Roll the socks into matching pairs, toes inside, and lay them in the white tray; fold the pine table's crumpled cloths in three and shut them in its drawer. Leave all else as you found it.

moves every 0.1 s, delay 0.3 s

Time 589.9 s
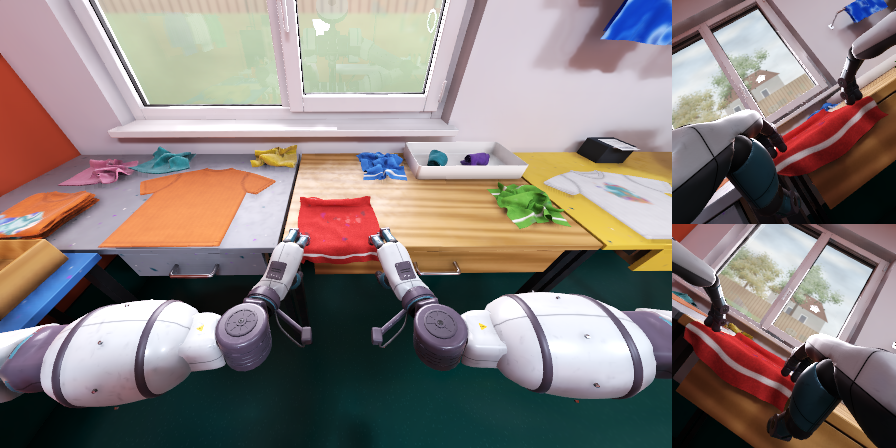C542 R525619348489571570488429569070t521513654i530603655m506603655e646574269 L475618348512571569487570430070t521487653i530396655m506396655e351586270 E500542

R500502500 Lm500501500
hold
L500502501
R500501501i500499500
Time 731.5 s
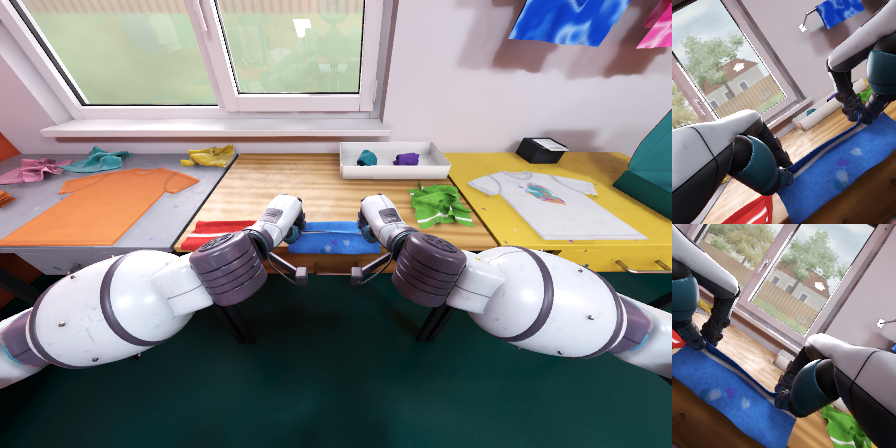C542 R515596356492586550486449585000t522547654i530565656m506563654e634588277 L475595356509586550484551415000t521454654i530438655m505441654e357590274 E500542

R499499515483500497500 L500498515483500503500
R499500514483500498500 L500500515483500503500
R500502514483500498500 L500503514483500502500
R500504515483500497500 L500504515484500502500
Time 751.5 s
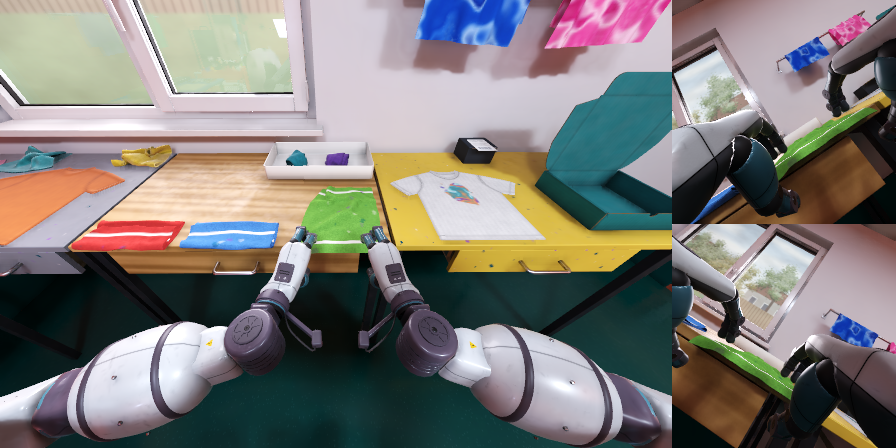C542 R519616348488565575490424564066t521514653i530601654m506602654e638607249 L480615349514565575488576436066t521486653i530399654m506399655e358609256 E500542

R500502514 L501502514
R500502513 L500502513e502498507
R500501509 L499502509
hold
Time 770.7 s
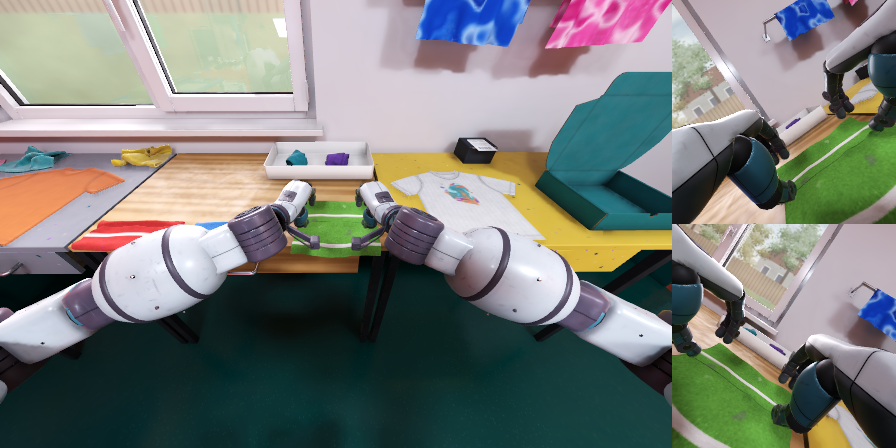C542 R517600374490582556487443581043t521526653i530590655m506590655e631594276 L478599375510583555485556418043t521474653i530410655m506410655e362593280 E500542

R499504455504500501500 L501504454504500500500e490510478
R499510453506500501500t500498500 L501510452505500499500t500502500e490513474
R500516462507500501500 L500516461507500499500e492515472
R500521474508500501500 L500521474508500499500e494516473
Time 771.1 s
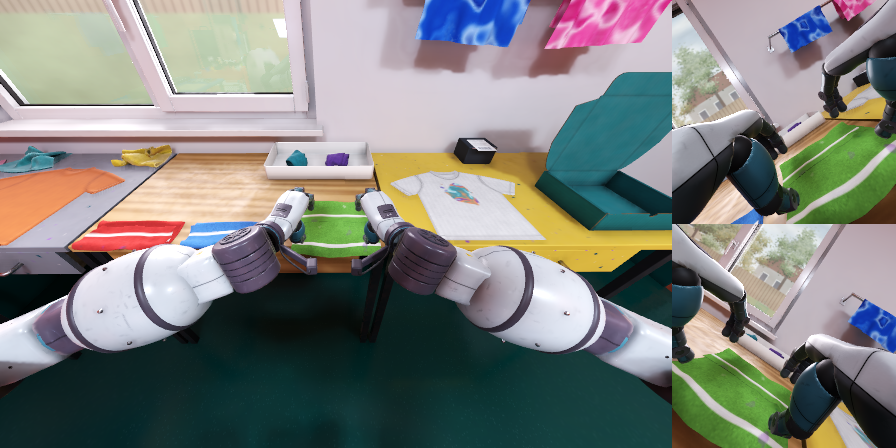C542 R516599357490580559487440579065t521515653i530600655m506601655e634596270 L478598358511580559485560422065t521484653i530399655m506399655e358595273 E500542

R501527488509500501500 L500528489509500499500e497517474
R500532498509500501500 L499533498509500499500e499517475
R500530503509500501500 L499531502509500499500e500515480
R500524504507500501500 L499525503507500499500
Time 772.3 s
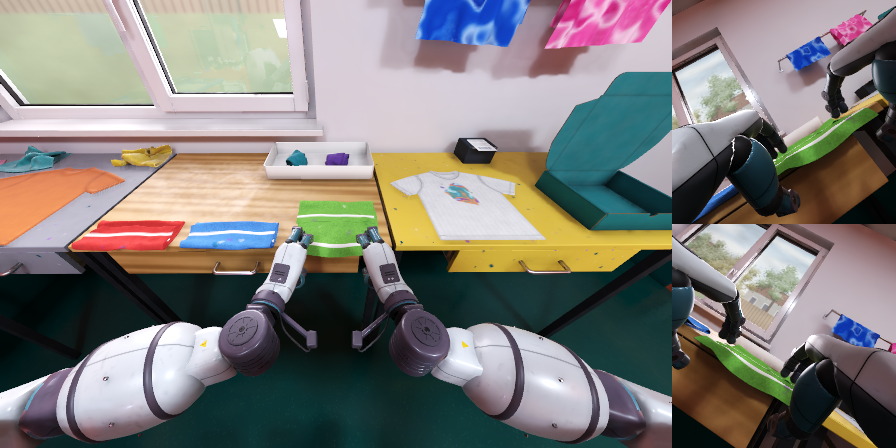C542 R516616348487564575490424564066t521515653i530601655m506601655e636608252 L478615349514565575489576436066t521485653i530399655m506399655e356606255 E500542

R501503515e498497507 L499502515
R500502513 L500502514
R500502509 L500502509
hold
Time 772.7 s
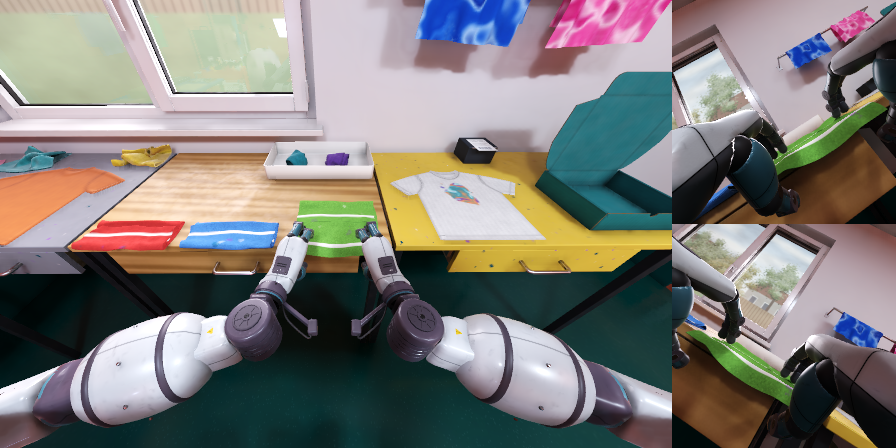C542 R516617355487565575490424564066t521515653i530601655m506601655e635608254 L478616355514565575489576436066t521485653i530399655m506399655e357607257 E500542

hold
hold
R501499499t500503500i500498500m500498500 L500499499t500498500i500502500m500502500
R501498499t500506500i500495500m500495500 L500498499t500494500i500505500m500505500
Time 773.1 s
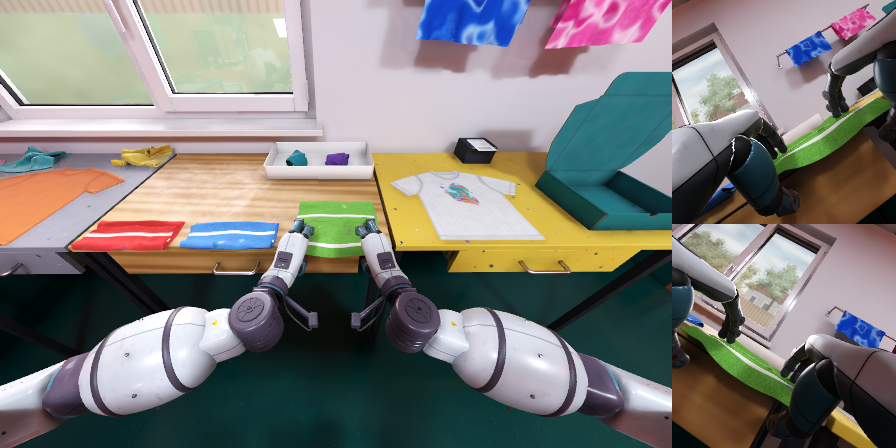C542 R516618357487565575490424564066t521515653i530601655m506601655e634608255 L478617358514565575489576436066t521485653i530399655m506399655e358607258 E500542

R500497498m500495500 L500497499m500505500
R500497498t500504500i500495500m500495500 L499497498i500505500m500505500
R500497498t500504500i500494500m500495500 L499497498t500496500i500505500m500505500e497496502
R501498498i500494500m500495500 L500498498i500506500m500505500
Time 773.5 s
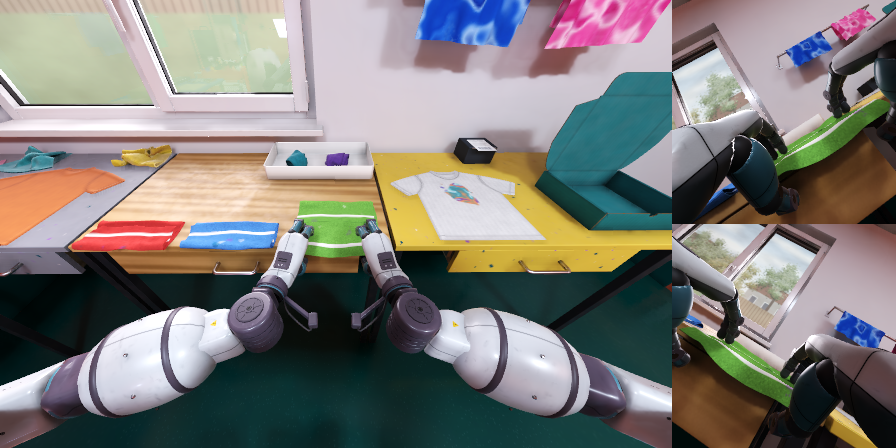C542 R516617357487565575490424564057t521519653i530597655m506597655e635608255 L478616357514565575489576436057t521481653i530403655m506403655e358607258 E500542

R501498498t500504500i500494500m500495500 L500498498t500496500i500506500m500505500
R500497499t500504500i500494500m500495500 L500498498t500496500i500506500m500505500
R500497498t500504500i500494500m500495500 L500497498t500496500i500506500m500505500
R500497498t500504500i500493500m500495500 L500497498t500496500i500506500m500505500
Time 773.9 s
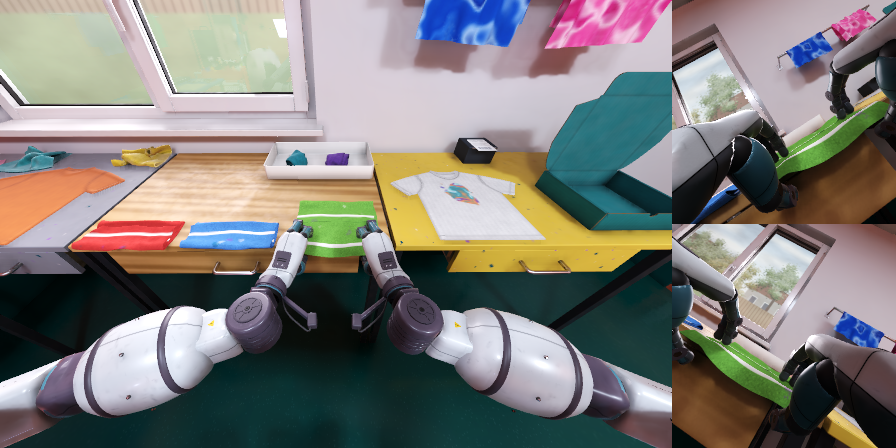C542 R516616356487565575490424564047t521523653i530590655m506591655e635607254 L477615356514565575489576436047t521477653i530410655m506409655e357605258 E500542

R501498498t500504500i500493500m500495500 L500497498t500496500i500506500m500505500
R500497498t500504500i500493500m500495500 L500497498t500496500i500506500m500506500
R500497498t500505500i500493500m500495500 L499497498t500496500i500506500m500506500
R500497498t500505500i500493500m500495500 L499498498t500495500i500506500m500506500
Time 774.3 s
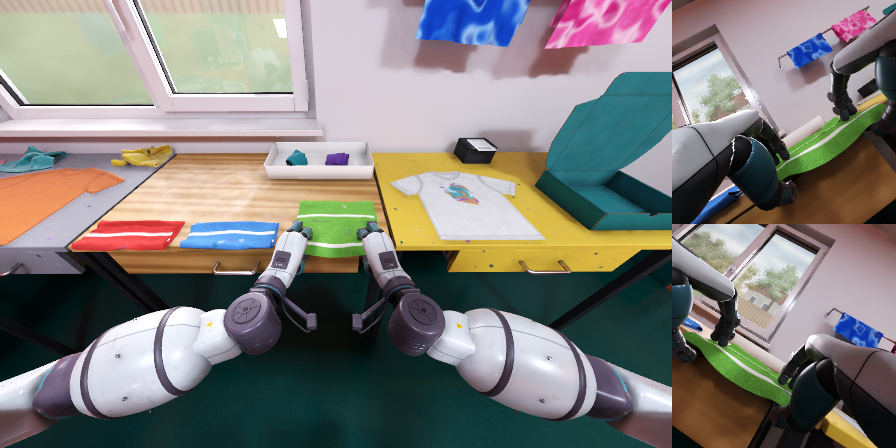C542 R517615355487565575490424564035t522528653i530581655m506585655e635607254 L477614355514565575489576436036t522472653i530417655m506415655e357605258 E500542

R501498498t500505500i500493500m500495500 L500498498t500495500i500506500m500506500
R501498498t500505500i500493500m500495500 L500498498t500495500i500506500m500506500
R500498498t500505500i500493500m500495500 L500498498t500495500i500507500m500506500
R500498498t499505500i500492499m500495500 L499498498t500495500i500507500m500506500
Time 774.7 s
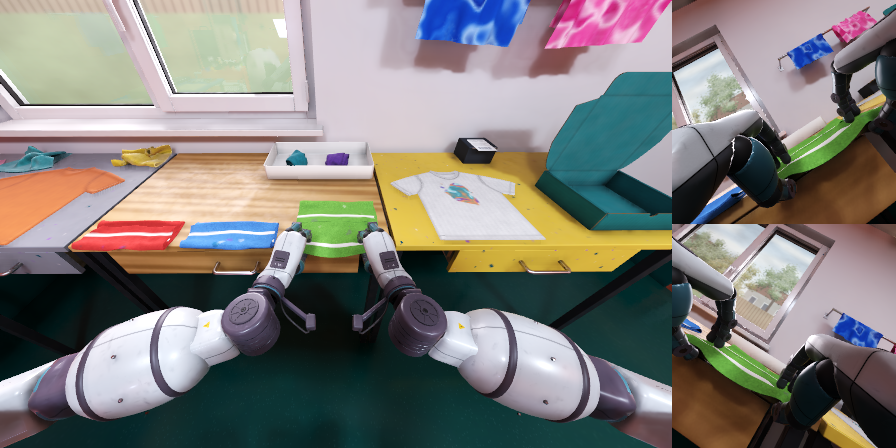C542 R517614354487565575490424564023t522533653i530574655m506579655e635607254 L477613355514565575488576436025t522468653i530424655m506422655e356605258 E500542

R500499497t499506500i500492499m500495500 L499498498t500495500i500507500m500506500
R501499497t500506500i500493499m500494500 L499499497t499495500i500507500m500506500
R501499498t500506500m500494500 L500499497t499495500i500507499m500506500
R500499498t500506500m500494500 L500499498t500495500m500506500
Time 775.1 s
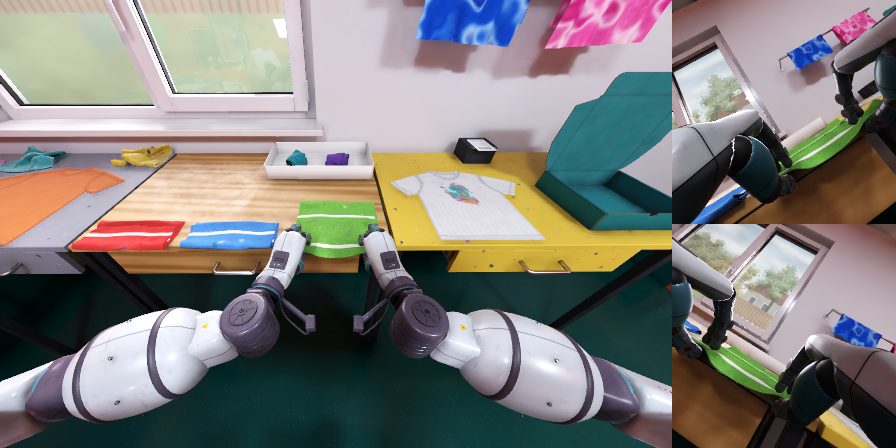C542 R517612353487564575490424564009t521539653i530566656m506572655e636607254 L477612354514565575489576436009t522461653i530432656m506430655e356605258 E500542

Rt500506499m500494499 L500500499t500494500m500506499
R500500499t500507499m500494499 Lt500493500i500504499
Rt500507499 Lt500494499m500502498
Rt500503499i499497499m500499499 L500501500t500493498i500506498m500505498
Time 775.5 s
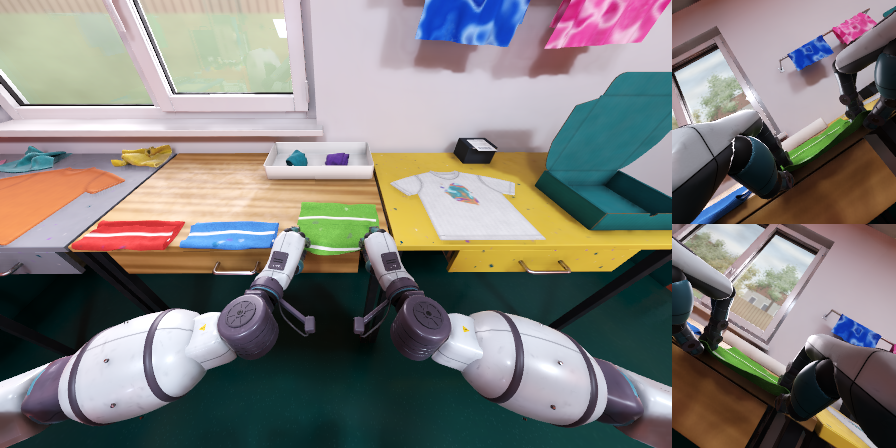C542 R517612352487565575490424564000t521545654i531563655m506565655e636607254 L477611353514565575489576436001t521457654i530437655m506435656e355605257 E500542

Rt500507498i499493498m500498499 Lt501489496i499508497m501507497
Rt501510497i499490497m500496498 Lt501487496i499509497m501508497
R500500500t501512496i499490496
Re501497502
hold
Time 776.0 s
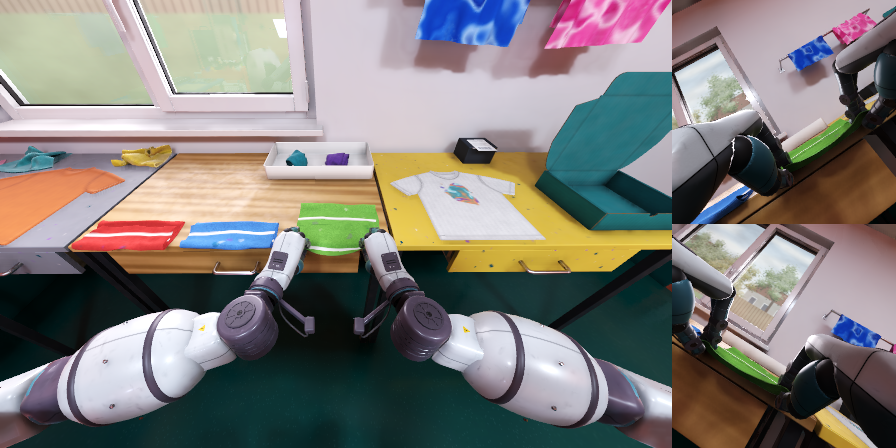C542 R517612352487564575490424564000t521546654i530563655m506564655e636607253 L477611353514565575488576436000t521456654i530438655m506436656e355605257 E500542

hold
hold
hold
R500501498 L500502497501500500500
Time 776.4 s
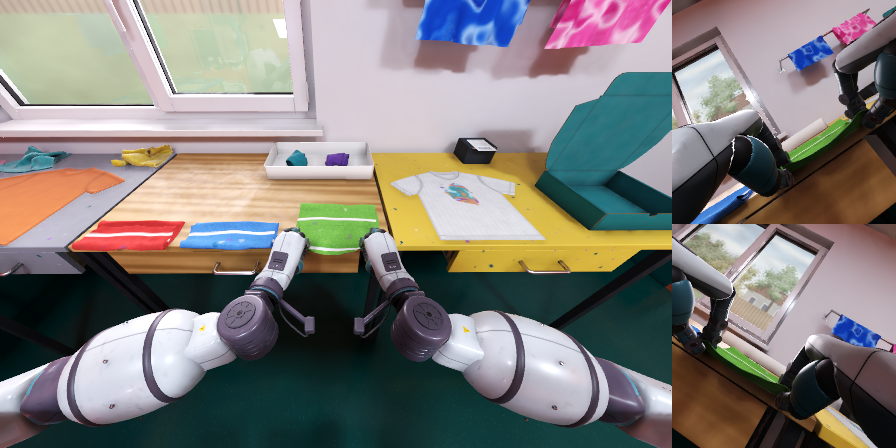C542 R517612352487564575490424564000t521547653i530564655m506563655e637606254 L477611353514565575488576436000t521456654i530438655m506437655e355605257 E500542

R500500494501500500500 L500502493
R500500490503500500500 L500501488502500500500
R500500487504500501500 L500500484503500499500e496501491
R499501484504500501500 L500501480504500499500e496502489
R499500482504500501500 L501500479504500499500e496503488
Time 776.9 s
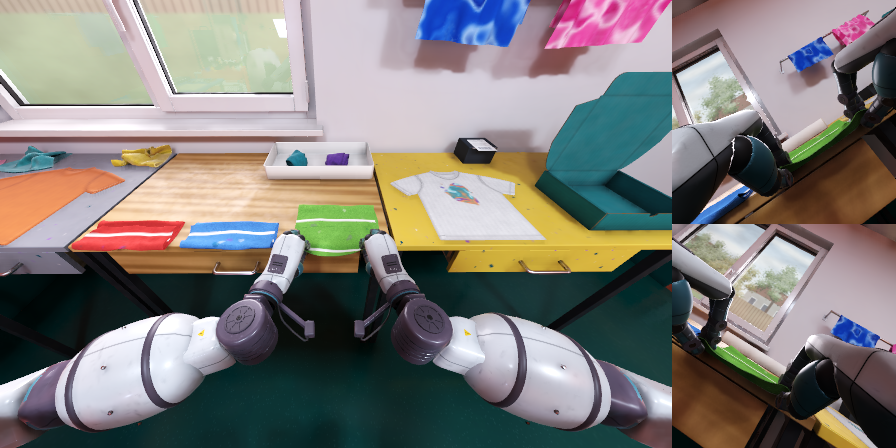C542 R517612350487563577490422562000t521547653i530564655m506562654e637607252 L477611350514563576488577438000t521455654i530438655m506440654e355605255 E500542

R500501480504500500500 L501501478504500499500
R500501479505500500500 L500501477505500500500
R500503476505500501500e503504485 L500503475505500500500
R500503475505500501500e503503484 L501503474505500499500
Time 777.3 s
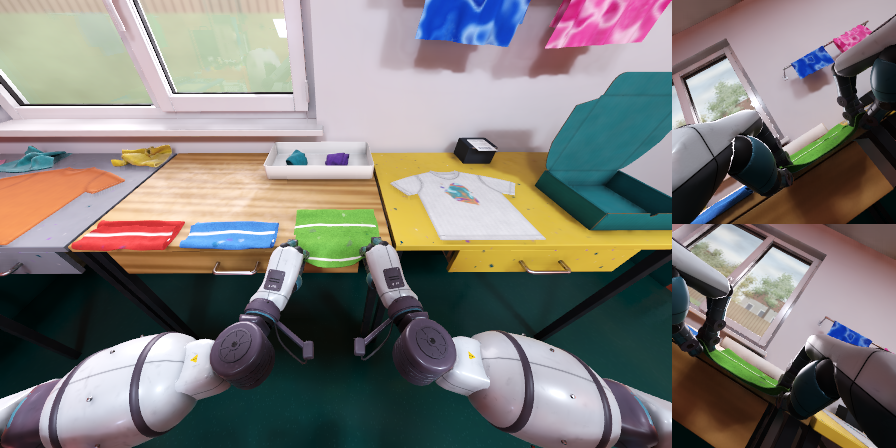C542 R517612342486558580491419558000t521547653i530564655m506562654e638608247 L477611341515559580490581442000t521455654i530438655m506440654e354606250 E500542

R500503477505500501500e503504485 L500504477505500499500
R500504481504500501500e501504487 L500503481504500499500
R500501490 L500501491
R500497500 L500497501501500500500
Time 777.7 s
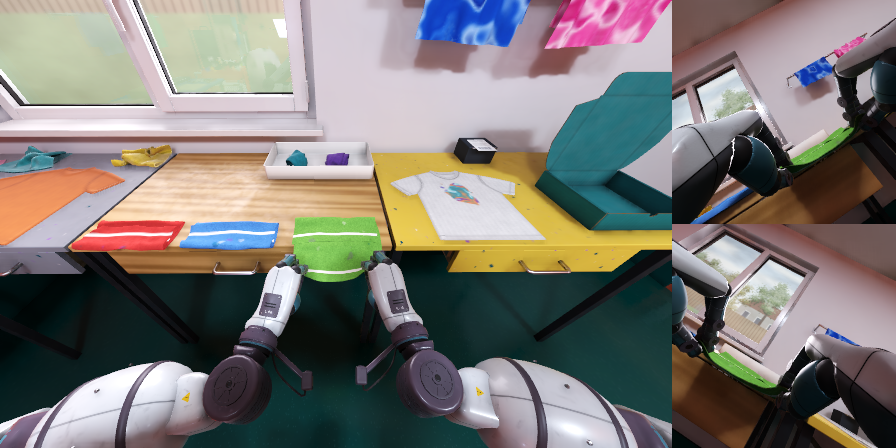C542 R517612333486552584491415552000t521547653i530564655m506562654e639610240 L477612331515553584491585448000t521455654i530438655m506440654e352609243 E500542

R500493510 L500492510
R500489516 L500487516
R500486519499500500500 L500483520499500500500e501494516
R500485520 L500483521e501492518
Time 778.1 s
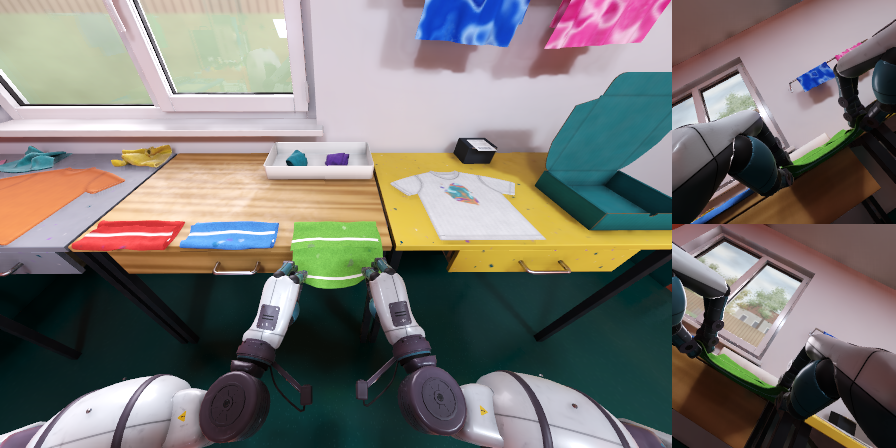C542 R517611332486551585492414550000t521547653i530564655m506562654e639610240 L476611330516551585491586450000t521455654i530438655m506440654e352609242 E500542

R500485519498500499500 L500483520498500500500
R500486518496500499500 L500485519496500501500
R500486518492500499500e499490522 L500485519492500501500
R500486518489500499500e499486526 L500484520489500502500
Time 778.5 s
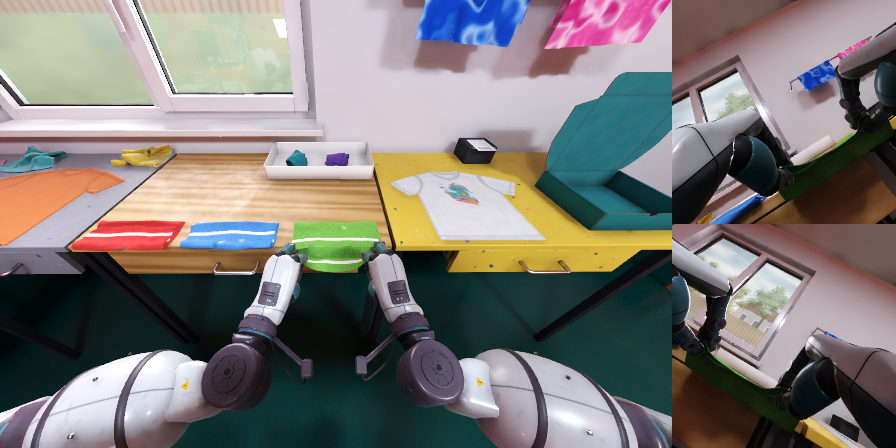C542 R517607339486552584492414551000t521547653i530564655m506562654e638609244 L477605338516552584491586449000t521455654i530438655m506440654e353607247 E500542

R500487518487500498500e498484528 L500485520487500502500
R500488517486500497500e497484528 L500486520486500502500
R500491516486500497500e496484527 L500490518486500502500
R500493515486500498500t501511497e495484526 L500492517486500503500
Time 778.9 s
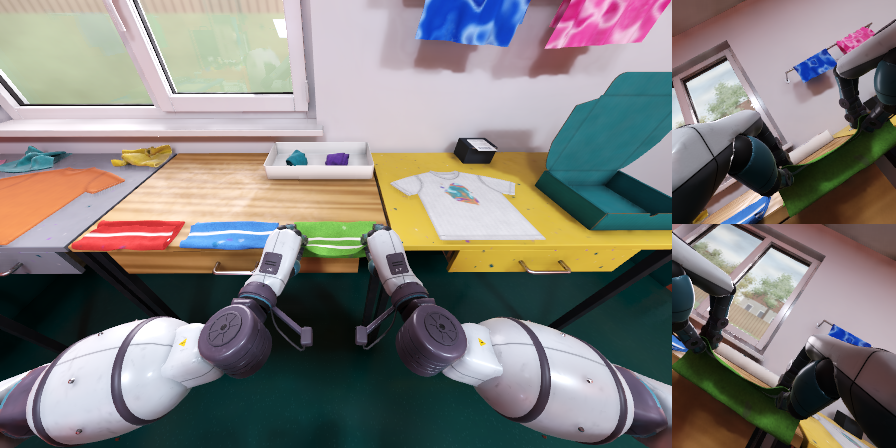C542 R517601347487564576490423563000t521547653i530564655m506562654e638603255 L477598347514564576488577437000t521455654i530438655m506440654e354602259 E500542

R500494514485500498500e494484526 L500495515485500503500
R500495513484500498500e493484526 L500495515484500502500
R500495513484500497500e492484526 L500495515484500502500
R500496513484500497500e491484526 L500496515484500503500
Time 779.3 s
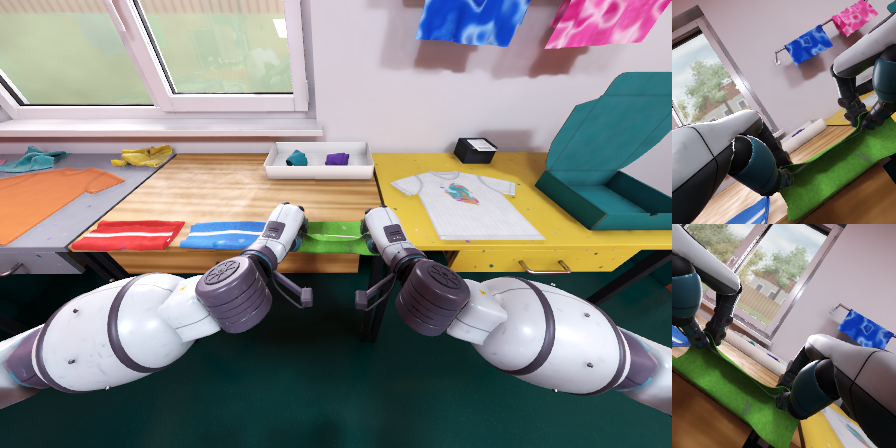C542 R517598353490579561487438578000t521547653i530564655m506562654e636597266 L477596353511579561485562423000t521455654i530438655m506440654e356595270 E500542

R499497513483500497500e490484526 L500497514483500503500
R500498513483500498500e489484524 L500497514483500503500
R500498513483500498500 L500498514484500503500
R500500513484500497500 L501500514484500502500
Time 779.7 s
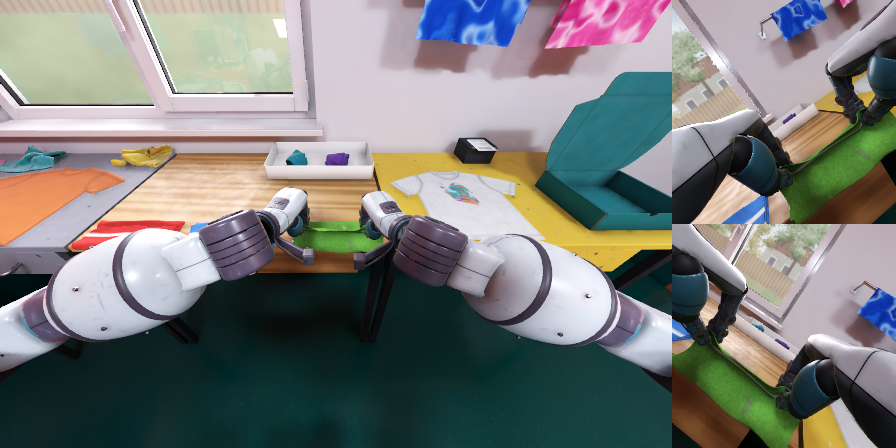C542 R517597357493591541485458590000t521547653i530564655m506562654e632591277 L477595358507591541483541411000t521455654i530438655m506440654e360588281 E500542

R499501513484500497500 L500501514484499502500
R499502513484500497500 L500502514484499503500
R500503513484500497500 L500504514484500503500
R500504512484500498500 L501505514484500503500e515490519
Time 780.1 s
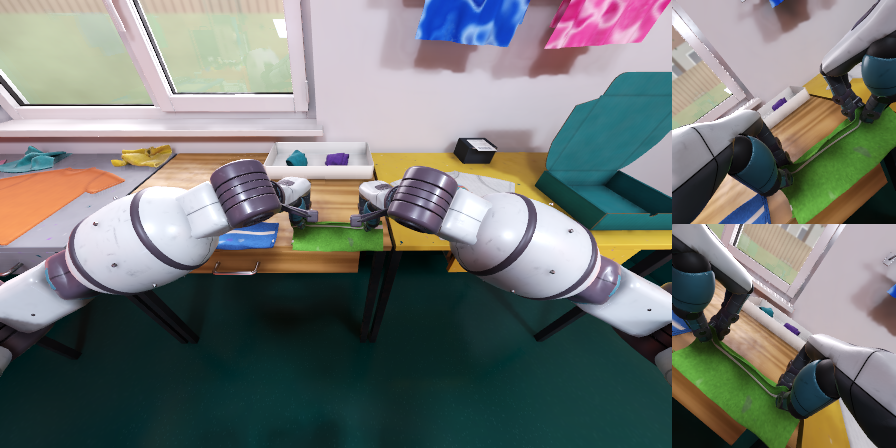C542 R517597361496598521484478596000t521548653i530564655m506562654e629587284 L477595363504598521482522404000t521455654i530438655m506440654e365584288 E500542

R500505512484500498500 L500506513484500503500e515490518
R500505512485500497500 L501507512484500502500e516492517
R499507511485500497500 L500508512485500502500
R499507510485500497500 L500508511485500503500
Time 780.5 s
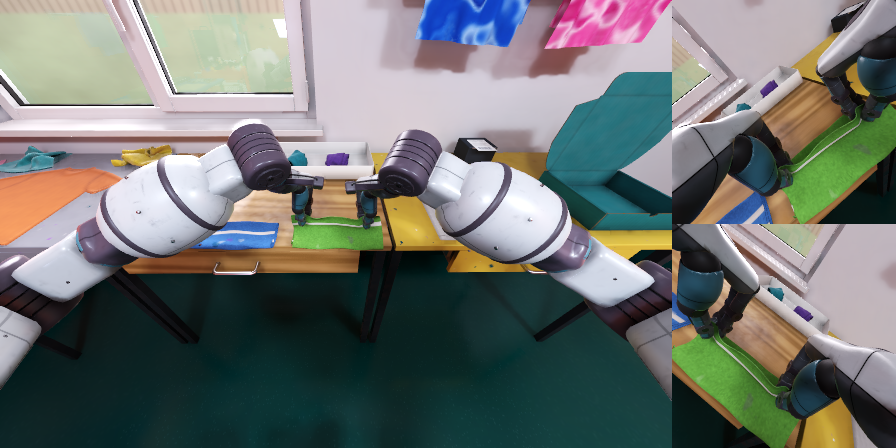C542 R517599366500600495484505599000t521548653i530564655m506562654e620583294 L477597368498600495482495402000t521455654i530438655m506440654e373580299 E500542

R499508508485500498500 L500508509486500503500
R500507507487500498500 L501508508487500502500
R500506506490500498500 L500507506490500502500
R500505504493500498500e493495507 L500505504493500501500
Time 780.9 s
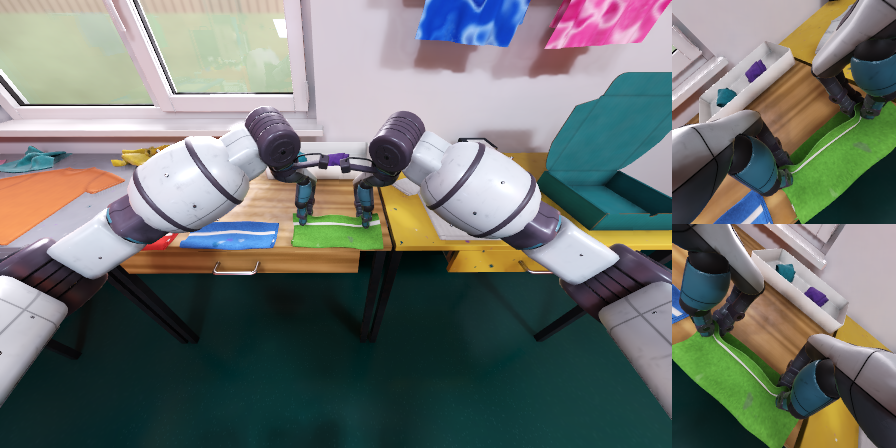C542 R517602369504596473484527595000t521548653i530564655m506562654e613581301 L477601371494596473482472406000t521455654i530438655m506440654e381578305 E500542

L500503502
hold
hold
hold
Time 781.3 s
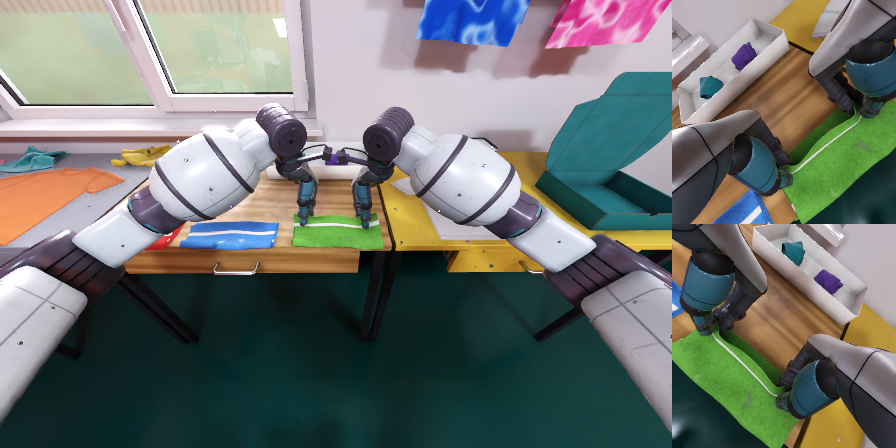C542 R517604370506592462485538591000t521548653i530564655m506562654e609579304 L477603373493592462483462409000t521455654i530438655m506440654e385577308 E500542

hold
R501499502i500490497 L499500501i499508497
R502498503501500500500t501503498i500498499m500504500 L498499501501500500500t501495498i500500499m500495500
R502496504502500501500t500490500i500516502m500515500 L498498503502500500500t501508499i500485501m499481501
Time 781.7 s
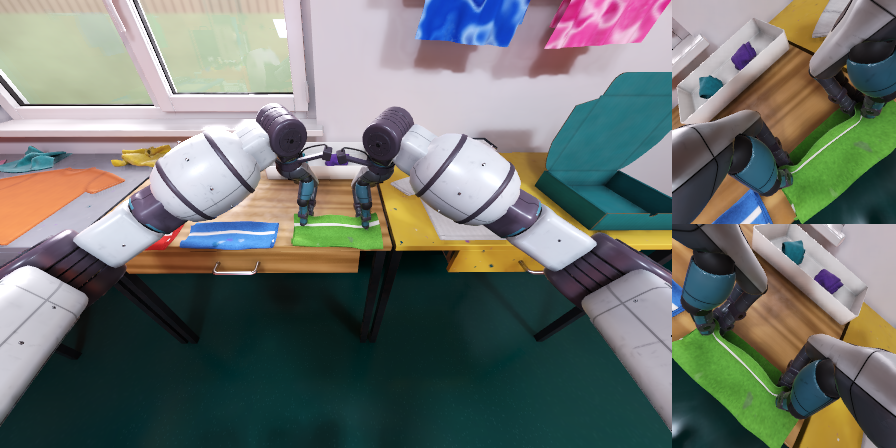C542 R517604370506593463485538591000t521548653i530564655m506562654e609579304 L477603373493593463483462409000t521455654i530438655m506440654e385577308 E500542

R501496505503500501500t500482500i499522500m500519500 L499497505503500500500t501517500i500483500m500476501
R501495508504500501500t500481500i500521500m500521500 L500495508504500500500t500519501i499480501m500483500
R500494510505500500500t500488500i500512498 L500493510505500499500t500512500i500485499m500487500
R500489511508500501500 L499489511508500498500t500504500m500493500
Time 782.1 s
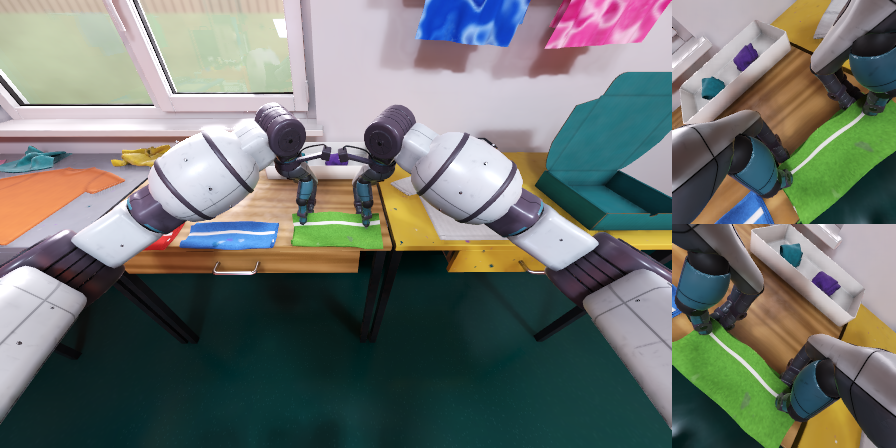C542 R517603372505594465485535592016t521540653i530577656m506575654e610579304 L477602374493593465483464408015t522461653i530426655m506424655e384577308 E500542

R500485509511500502500 L499485510511500498500i500496499
R501482507512500502500 L499482507512500498500i500499500m500499500
R501481505512500502500 L501480505512500498500
R500480504511500502500 L500480504511500498500
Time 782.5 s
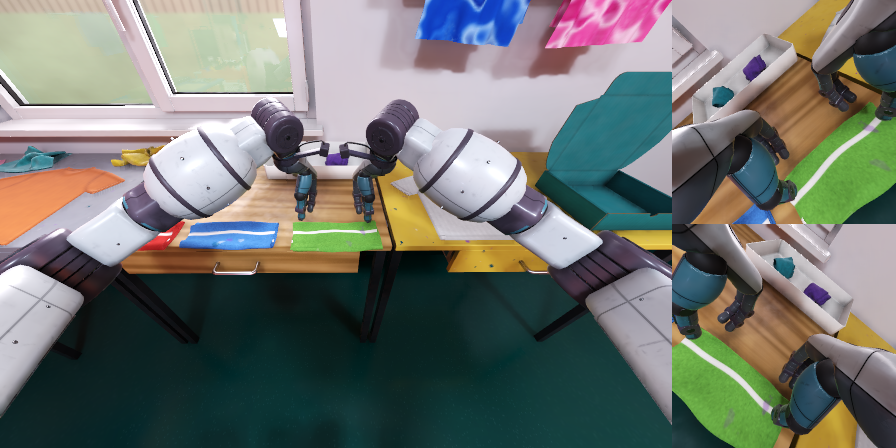C542 R518598377504597475484525596040t521528653i530588655m506588654e611577304 L477598379495597475482475405040t522472653i530412654m506412654e383576307 E500542

R500479503510500502500 L499479503510500498500e490493496
R500478502510500502500 L499478502510500498500
R500479501509500501500 L500479501509500499500
R501487500 L500487500
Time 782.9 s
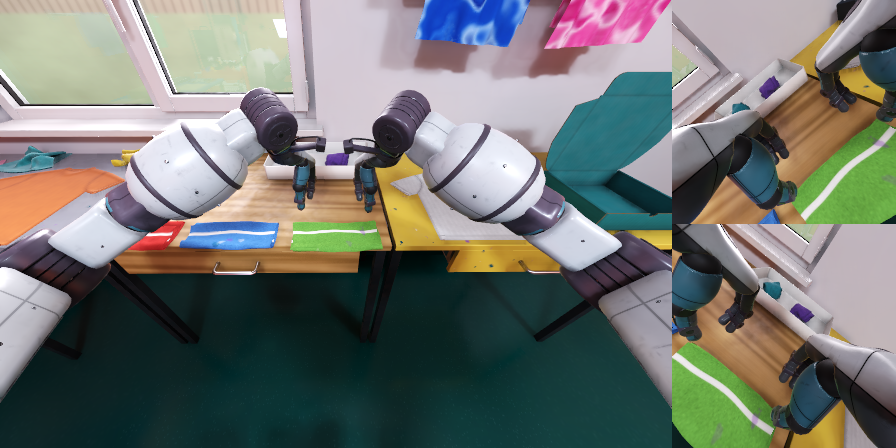C542 R518591379501599490484511598040t521527653i530588655m506588654e614577302 L477591381498599490482489402040t522472653i530412655m506412654e380575306 E500542

hold
R500500501500500501500
hold
R500500500500500500500
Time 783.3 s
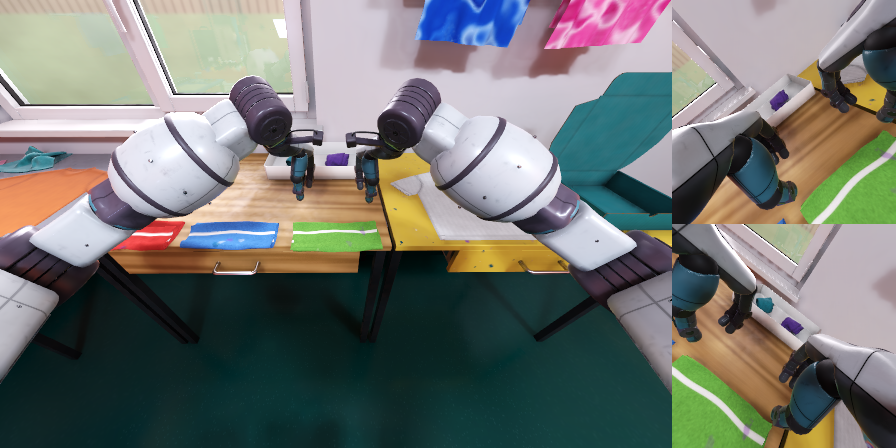C542 R518584380500600499484501599040t521527653i530588655m506588654e616575302 L477584382499600499482499402040t522472653i530412655m506412654e378573305 E500542

hold
R500500500 B498502500
B494506500
B490510500
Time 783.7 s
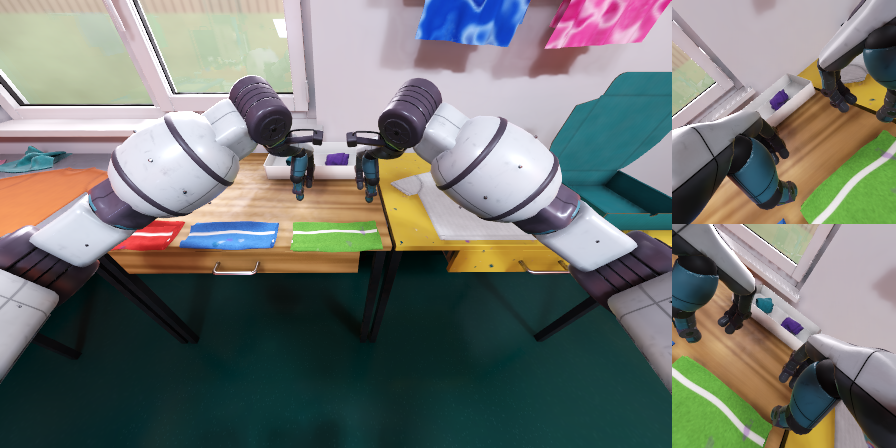C542 R518584380500600499484500599040t521527653i530588655m506588654e616575301 L477584382499600499482499402040t522472653i530412655m506412654e378573305 E500542

B486515500
B482519500
B478523500
B475526500
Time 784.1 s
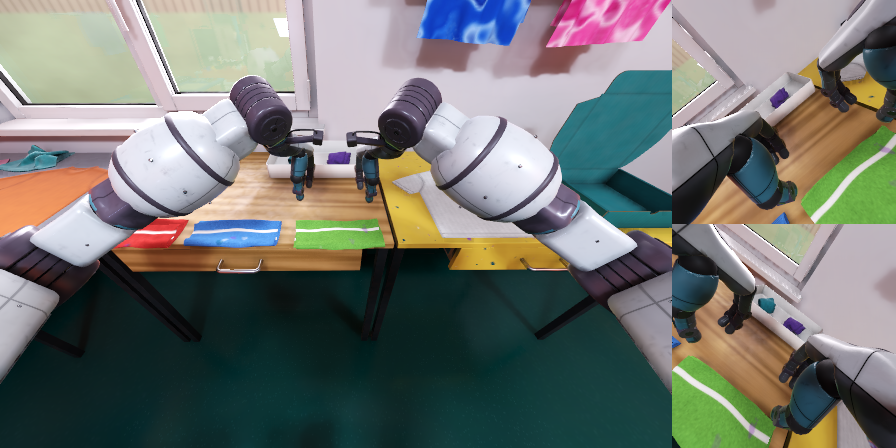C542 R517584380500600499484501599040t521527653i530588655m506588654e616575301 L477584382499600499482499402040t522472653i530412655m506412654e378573305 E500542

B473530500
B470533500
B467535500
B465536500
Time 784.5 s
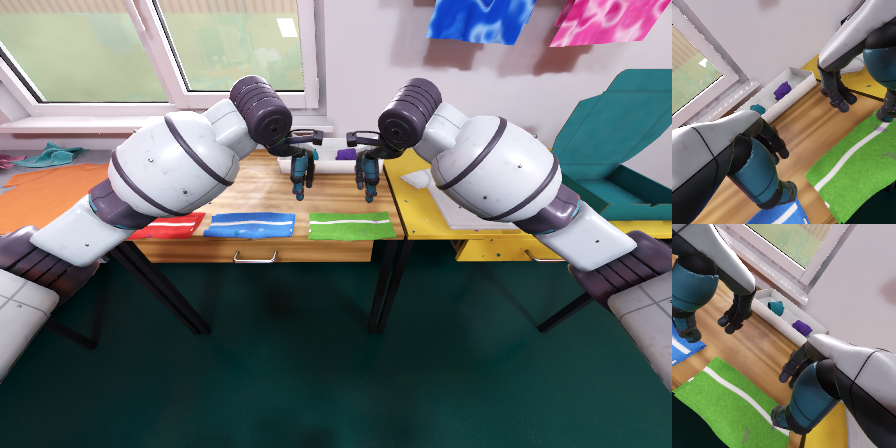C542 R517584380500600499484501599040t521527653i530588655m506588654e616575301 L477584382499600499482499402040t522472653i530412655m506412654e377573305 E500542

B465538500
B464539500
B463540500
B463539500
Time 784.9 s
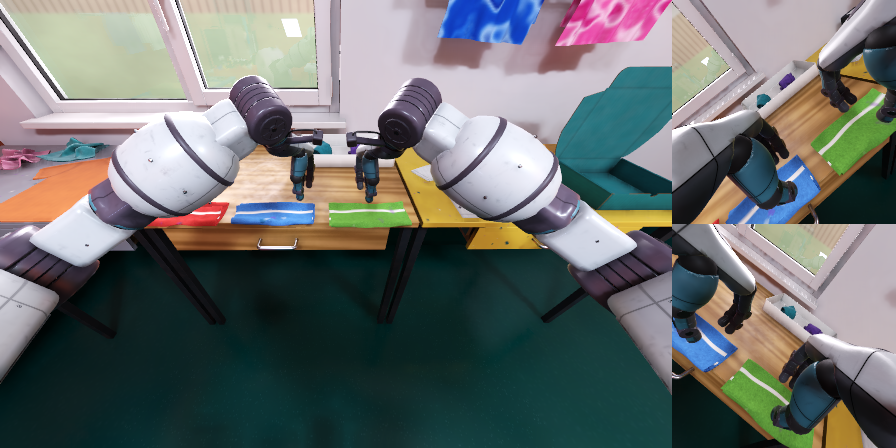C542 R517584380500600499484500599040t521527653i530588655m506588654e616575302 L477584382499600499482499402040t522472653i530412655m506412654e378573305 E500542

B464539499
B465538499
B466536500
B468534500
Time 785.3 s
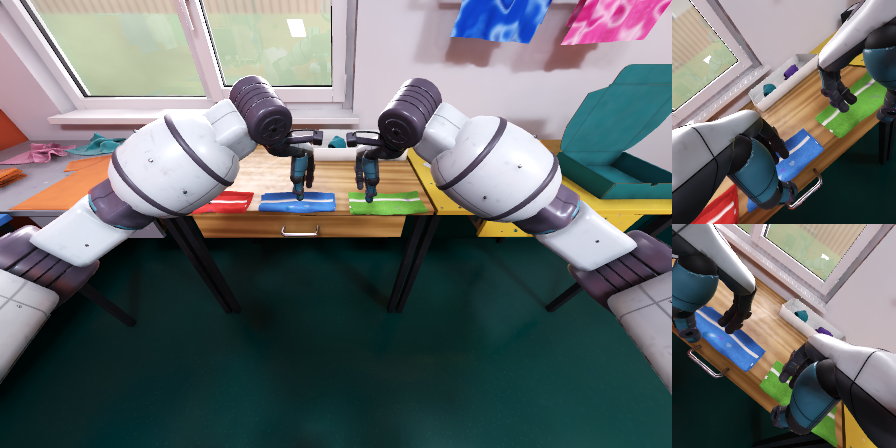C542 R518584380500600499484500599040t521527653i530588655m506588654e618575303 L477584382499600499482499402040t522472653i530412655m506412654e380573307 E500542

B470531500
B473528500
B477525500
B480522500
